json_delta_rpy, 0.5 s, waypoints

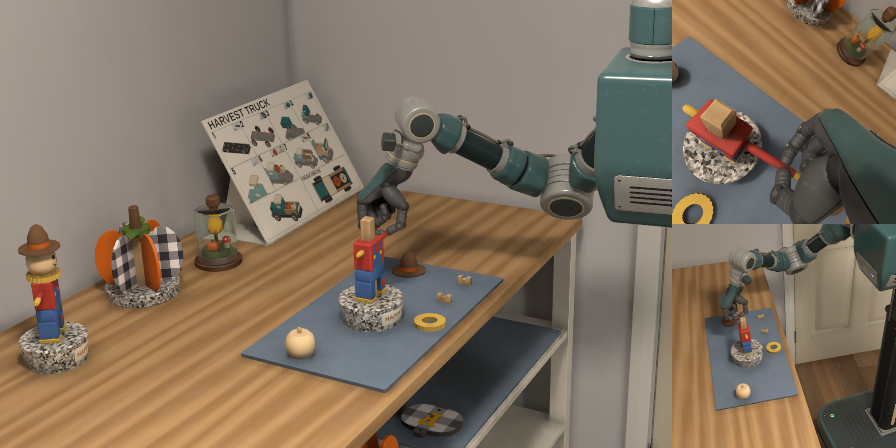R 517 -136 136, -29 18 -94, 96 0 -30, 0, tips 18 37 106, 19 54 107, 6 45 63, -10 44 55, -22 42 50. Base. Camera -115 1485 816, 39 -85 -35, -92 -40 -5

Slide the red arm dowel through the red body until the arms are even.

{"arm": {"position": {"x": 6.1, "y": 2.3, "z": 3.7}, "rotation": {"roll": -6.2, "pitch": -49.8, "yaw": 2.1}, "thumb": {"thumb_x": 2.0, "thumb_y": 19.1, "thumb_z": -9.2}, "index": {"index_x": 5.8, "index_y": -21.8, "index_z": -21.8}, "middle": {"middle_x": 0.0, "middle_y": 0.0, "middle_z": 0.1}, "ring": {"ring_x": -0.1, "ring_y": 0.2, "ring_z": -0.4}, "little": {"little_x": 0.4, "little_y": 0.0, "little_z": 0.1}}}
